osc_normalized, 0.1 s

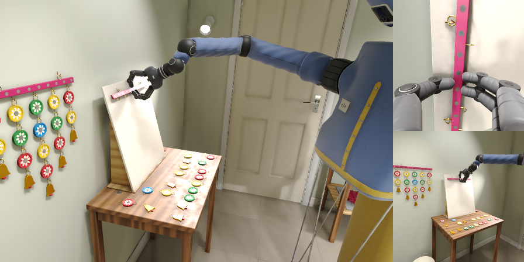R 983 -482 448, 82 -25 -52, -49 16 -86, 13, tips 0 -19 158, 15 16 160, -15 16 160. Base. Camera 770 806 720, -9 -93 -35, -100 7 6

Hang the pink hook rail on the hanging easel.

[0.008, -0.002, -0.009, -0.011, -0.043, -0.001, 0.88, 0.000, 0.000, 0.000, 0.000, 0.000, 0.000, 0.000, 0.000, 0.000, 0.000, 0.000, 0.000]
